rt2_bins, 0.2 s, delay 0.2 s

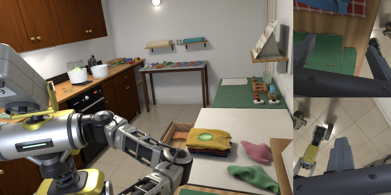R 376 -200 977, -3 0 -100, 58 -82 -2, 0. L 471 246 968, -2 0 -100, -56 -83 1, 87. Base. Camera 773 360 1501, -95 3 -31, 8 99 -14

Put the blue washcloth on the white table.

0 128 128 128 128 128 128 255 146 133 126 128 128 130 22 128 128 128
